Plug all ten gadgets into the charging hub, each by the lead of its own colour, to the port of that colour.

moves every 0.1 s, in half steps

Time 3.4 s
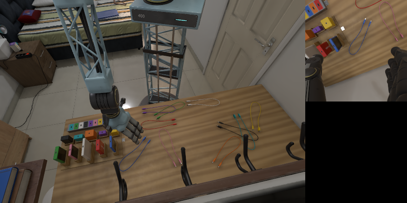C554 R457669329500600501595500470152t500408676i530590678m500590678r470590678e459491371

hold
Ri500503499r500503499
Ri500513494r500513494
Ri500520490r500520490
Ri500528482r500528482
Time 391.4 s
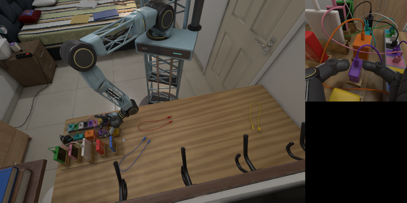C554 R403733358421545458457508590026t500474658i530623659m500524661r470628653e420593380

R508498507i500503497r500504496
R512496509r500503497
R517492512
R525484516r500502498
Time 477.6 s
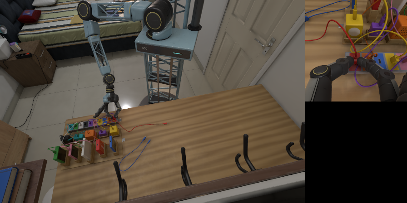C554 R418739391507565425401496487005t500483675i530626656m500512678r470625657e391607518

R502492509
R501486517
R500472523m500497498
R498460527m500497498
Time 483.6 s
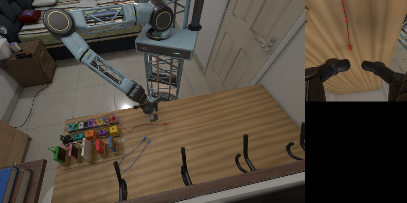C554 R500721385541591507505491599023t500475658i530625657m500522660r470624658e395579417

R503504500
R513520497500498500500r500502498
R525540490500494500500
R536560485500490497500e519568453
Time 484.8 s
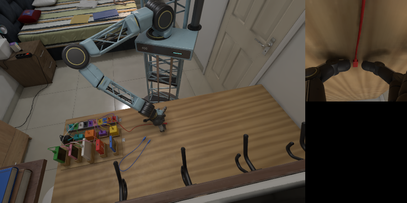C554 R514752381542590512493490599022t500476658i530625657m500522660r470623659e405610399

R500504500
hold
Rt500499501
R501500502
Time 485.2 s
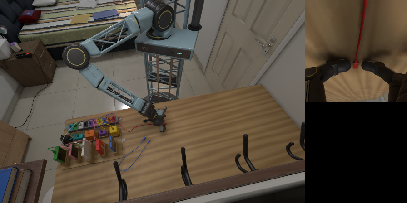C554 R514752381542590511493491599021t500477657i530625657m500522660r470623659e405610399

R501498502t500499502
R501494502t500499502
Rt500499502
R502498503t500499500
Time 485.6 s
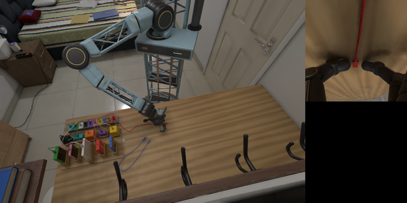C554 R514751381542590512493491599023t500476659i530625657m500522660r470623659e405610399

R501506502t500500499
R500510500
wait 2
Rr500502498
Rt500502501m500497500
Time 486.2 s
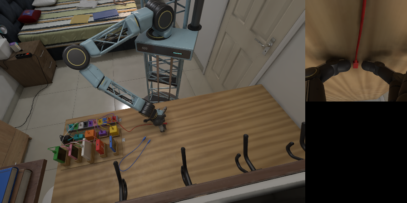C554 R515752381542590511493491599022t500477657i530625657m500522660r470623659e405610399

Rt500504501m500495500
hold
R500504503t500503501m500495500
Rt500503501m500495500
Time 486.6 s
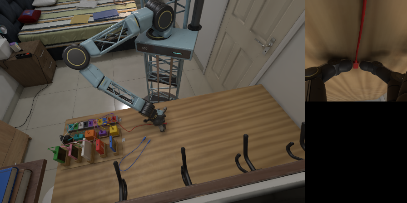C554 R514752381542590511493491599014t500480657i530625657m500517660r470622660e405610399

Rm500495500
Rt500503501m500495500
Rt500503501m500495500
Rt500499501m500499500
Rt500501499i500499501m500496497r500501499
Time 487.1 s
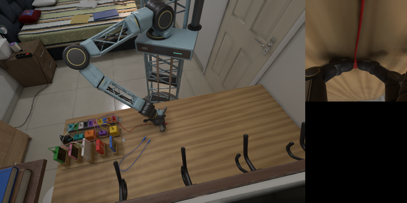C554 R514752381542590511493491599007t500482657i530625657m500512660r470622660e405610399

R501502502t500503499i500497502m500494497
R501496502t500503499i500497503r500499500
R501490502i500497502m500495498
R501486502t500503499i500496503
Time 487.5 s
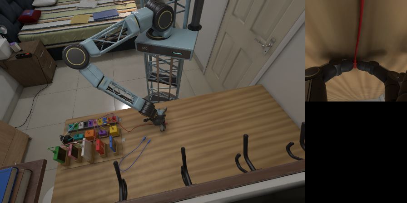C554 R515751381542590512493490599005t500482657i530621660m500511660r470617664e405609399

R500488500t500504498i500496504m500494497r500502498
Rt500505498i500493505r500502498
Ri500492506m500493497r500502499
Rt500506497i500494504m500492496r500502499
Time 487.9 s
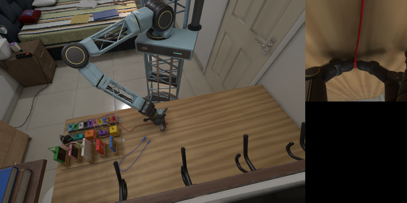C554 R515750381542590512493490599005t500483658i530613666m500511660r470615666e405608399

Ri500494504m500491495r500501499
R500486500t500507497i500494504m500490495
R500468500i500494504m500489494r500499501
R490444500t500508496i500494503m500488494r500500499e487450513
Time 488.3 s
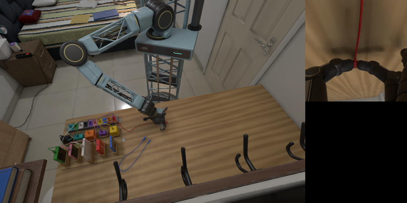C554 R514745381542590512493490599005t500483658i530607670m500511660r470612668e404605399

R473424501500498500500e480430526
R453412501t500509495i500496502m500486492r500500499
R438406502499498498500
R426408502499496498500t500510494i500500501m500485491r500505497e462410582
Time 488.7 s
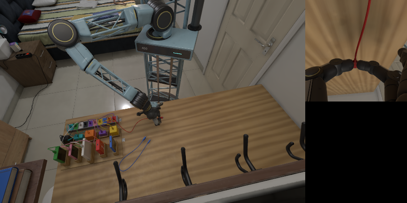C554 R503726381541590511492492599005t500483658i530603672m500511661r470607671e399587408

R417412504t500511494i500502499m500484491e460424599
R411420506499496498500i500503499m500483490r500507495e464436607
R403430509497496500500t500511493i500503498e465446615
R397444514498496507500t500512493m500482489r500505496e481440596
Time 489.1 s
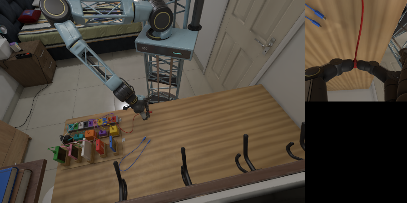C554 R483709382541591511489493599004t500483658i530606671m500511661r470610669e391571430

R393458519496496518500m500481488e498422570
R421474516496496518500t500513492r500504497
R465488507500498510500m500480487
hold
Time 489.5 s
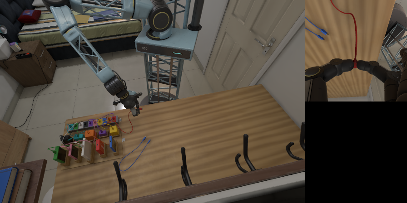C554 R470704385532594510488494599004t500483658i530607670m500511661r470611668e391559440

R499502498t500514491i500497502m500478486r500502499
Rt500511493i500493504m500483490r500499500
Ri500492504r500498501
R469498506497498512500i500493503r500497502
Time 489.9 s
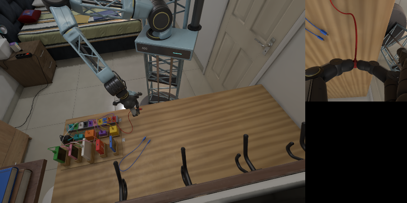C554 R469705385531595510488494599004t500483658i530600674m500511661r470610669e391559440

R428494518495496529500i500494503r500493504
R404492523493496541500t500512492m500481488e535418490
R399496520491496545500t500514491m500478486r500495503e535434486
R402500507491494547500t500516489m500475483r500495502e530454474
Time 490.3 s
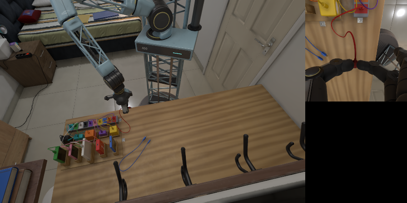C554 R448704389502600504486496599004t500483658i530596676m500511661r470603673e398544438

R406498489492494549500t500518488m500474481r500495502e523476464
R414494468494496551500m500473481r500497502e520496447
R422492449492498552500i500501499m500472480r500497501e519510433
R435490432492498552500t500519487i500502499e524522413
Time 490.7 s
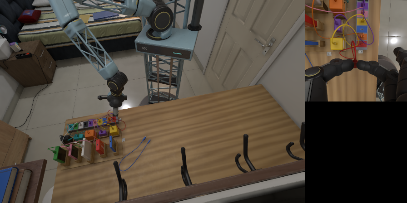C554 R429703381467594498484496599004t500483659i530596676m500511661r470598675e402542429

R446488420492498552500m500471479r500499500e530532398
R457488412492500552500t500520486m500471478r500500499e539538387
R466488407492500552500e548546379
R470486402491498550500t500520485i500499500m500470477r500499501e553552383
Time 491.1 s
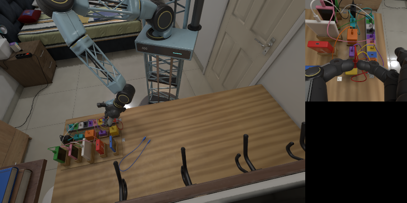C554 R419700361436576492484496599004t500483659i530597675m500511661r470597674e410549407

R473486400492498549500e558554389
R473488397494500548500t500521485m500468476r500498501e562558394
R472490395494500545500i500499501m500468475
R473498402494498538500
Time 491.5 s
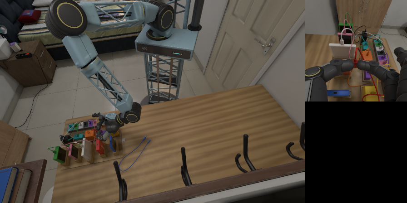C554 R412697339415552488484496599004t500483659i530596676m500511661r470595676e422560386

R476510417493498531500
R484524447496500521500
R493532475
R499524493i500499500m500469476r500499501
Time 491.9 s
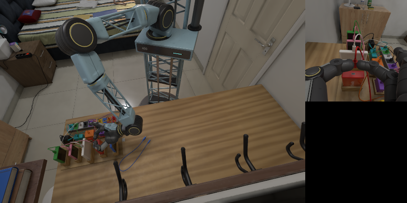C554 R410702329410541488484496599004t500483659i530595676m500511661r470595676e430571376

R500510500t500519486i500498500m500471479
Rt500516489i500496501m500476484r500496502
Rt500513491i500494502m500481488r500494503
Rt500511492i500497501m500484490r500496501
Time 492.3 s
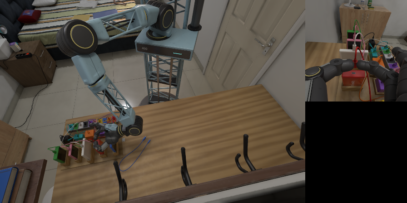C554 R410702329410541487484496599004t500483659i530591678m500511661r470591678e430572375

Ri500501500r500499500
Rr500503499
hold
Rt500511493i500502499r500503499
hold
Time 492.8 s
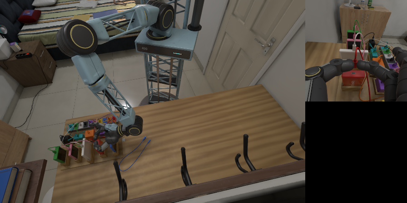C554 R410702329410541487484496599004t500483659i530593677m500511661r470594677e430572375

R500510500496494498500
R501526502492488493500
R500532503492488493500t500512492i500501500m500482489
R500526503t500511493m500484490
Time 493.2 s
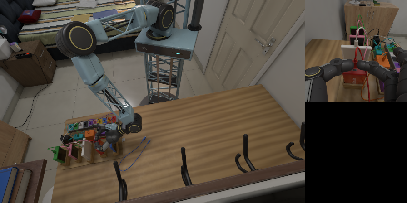C554 R410707329412543479478501597004t500483659i530594676m500511661r470594677e428574376

R500518500
R502510499
R500508500
R500510500
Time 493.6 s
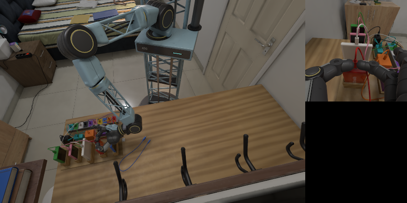C554 R410709329412543479477501597004t500483658i530595676m500511661r470594677e428577376

R500508500
Rt500513491m500481487
Rt500515490m500477485
R500502500t500517488m500475482
Rt500519487m500471479
Rt500521485m500468475
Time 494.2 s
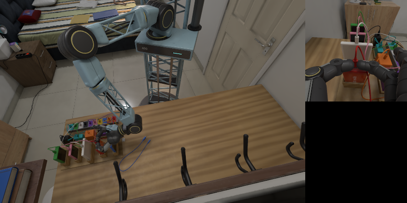C554 R410710329412543479477501597004t500484658i530595676m500511662r470594677e428577376

R500498500
hold
R501500502t500519486i500499500m500470477
R501502502t500516489i500496502m500474482r500496501
R501504502t500513491i500493503m500479486r500494502
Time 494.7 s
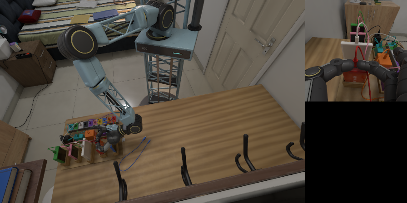C554 R410710329412543479477501597004t500484658i530594677m500511662r470593677e428577376

R500506500t500511492i500496502m500482488r500496501
Rt500513491i500500499m500479486r500501500
Rt500515489i500503498m500476483r500503499
Rt500517488i500504498m500473480r500504499
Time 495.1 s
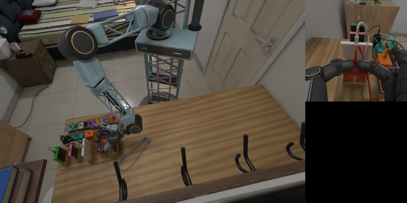C554 R410711329412543479477501597004t500484658i530591678m500511662r470591678e428578376

Rt500520486m500469476r500503499
R500504500t500521485m500468475
R500506500i500501500e494510502
R500508500
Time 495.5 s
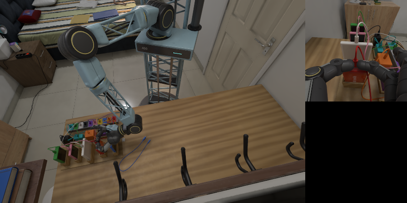C554 R410711329412543479477501597004t500484658i530594677m500511662r470594677e427578376

hold
hold
R500512500
R500516500
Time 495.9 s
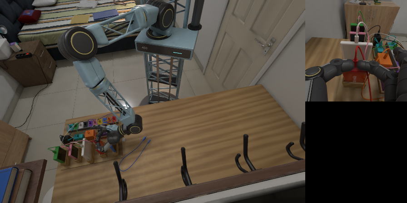C554 R410711329412543479477501597004t500484658i530594677m500511662r470594677e427579376

hold
hold
hold
hold
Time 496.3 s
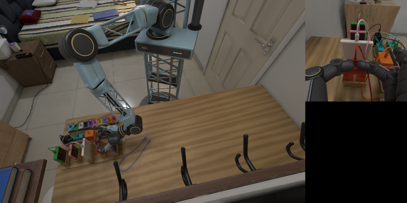C554 R410712329412543479477501597004t500484659i530594677m500511661r470594677e427580376

hold
Rt500515490m500476484
R498502501t500505497m500492496
Rt500499500m500500501
Rm500501500
Rt500499500
Rt500498500m500502500
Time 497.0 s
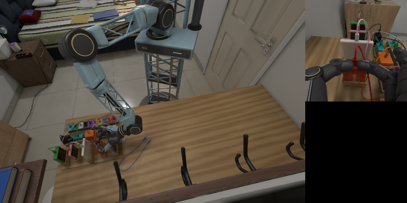C554 R410713329412543479477501597006t500482659i530594677m500511662r470594677e427580376

Rt500496500m500504500
Rt500493499i500511494m500508499r500512494
Rt500491500i500519489m500510499r500519490
Ri500521488m500509499r500524485
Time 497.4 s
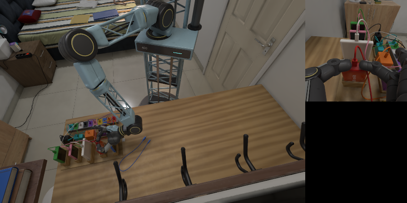C554 R410713329412543479477501597018t500477658i530602672m500518661r470603672e427580376

Rt500497500i500519487r500516489
Ri500512491r500513490
Ri500509493
Rr500505496
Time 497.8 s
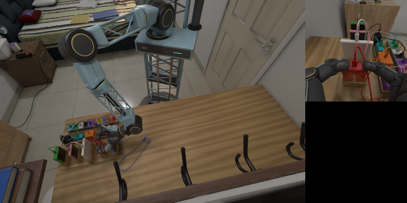C554 R410713329412543479477501597026t500474658i530622659m500524661r470623659e427580376

Rr500502498
R503498500
R508496501
R515492503r500503497
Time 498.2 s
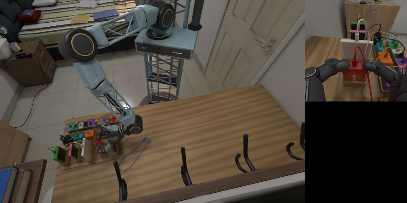C554 R411712329412543479477501597027t500474658i530624657m500524661r470622659e427579375

R519488505i500500499
R525478506
R531468507i500501499
R526458505i500505496
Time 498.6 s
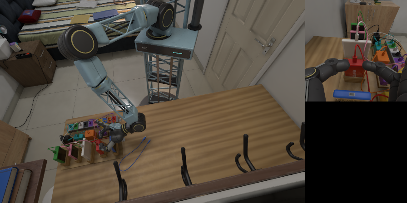C554 R416708331412543479477501597027t500474658i530621661m500524661r470622659e429576375

R518452504i500505496
R514450505i500503497
R514456505
R508474501
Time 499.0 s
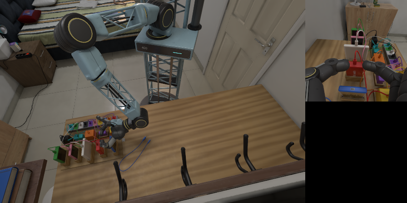C554 R420697332412543479477501597027t500474658i530623658m500524661r470623659e430567376

Ri500503497
hold
R500500500
hold
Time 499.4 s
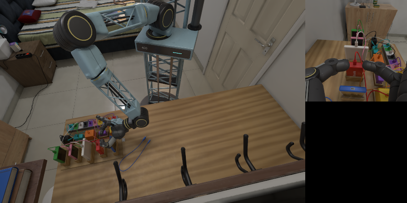C554 R420697332412543479477501597027t500474658i530623659m500524661r470623659e430566376

Rt500491509m500509508
Rt500472519i500503497m500531518
Rt500448520m500547519
Rt500444510m500552510
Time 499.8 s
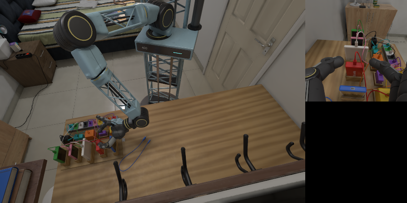C554 R420697332412543479477501597076t500451676i530622659m500551678r470623659e430566376

Rt500458501
Rt500477496m500523497
Rt500490497
hold
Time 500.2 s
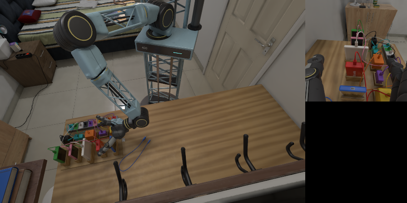C554 R420697332412543479477501597152t500409677i530622659m500589679r470623659e430566376

R503498500t500500499i500502498m500498499r500502498
R512488503502498496500t500504500m500494500
R526482508503496490500t500508500m500491500
R543486513506490478500t500510500i500503497m500490500
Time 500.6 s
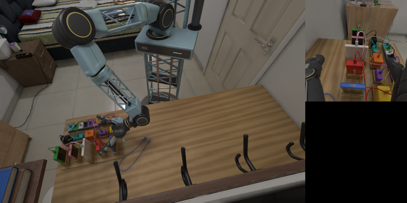C554 R423694332414546478476501597148t500412676i530621660m500584678r470622660e430563377

R556498517510484467500t500511500m500489500e474450545
R560502519514482459500t500509499m500489499e464448558
R560504519517480454500t500507499m500489499e461444568
R558502516520478451500t500506500m500489500e462442572
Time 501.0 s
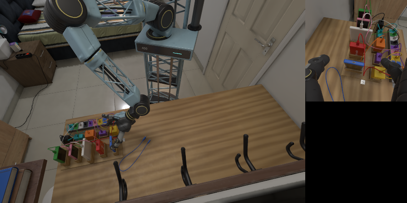C554 R436695336433570474464500593123t500424676i530621661m500570678r470622660e424552388

R556504517523478452500t500506500m500490500e464452571
R552506515525478453500t500507500m500489501
R551512514525478453500t500509500m500489500
R547514509526480455500t500509500m500488500
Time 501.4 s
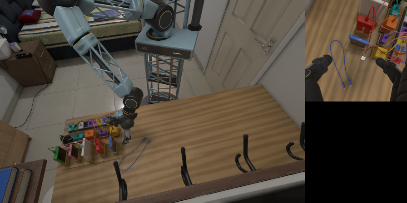C554 R448697340464591481449498586103t500431676i530621661m500557678r470622660e418544400

R543516510528480458500t500509500m500489500e478500530
R539518505528482461500t500509500m500489500e473520521
R536522505527484464500t500509500m500488500e465542514
R536528505527482464500t500509500m500488500
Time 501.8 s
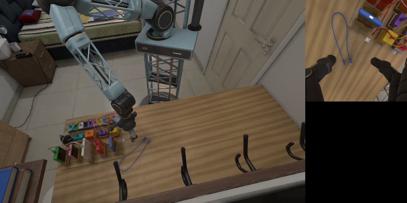C554 R458701342492600498438497578080t500440676i530621661m500544678r470622660e413547404

R535536506532482463500t500509500m500488500
R532544506535482463500t500509500m500488500e466610489
R531550504534482466500t500510500m500488500e480614475
R530554502534482469500t500511500m500488500e491620466
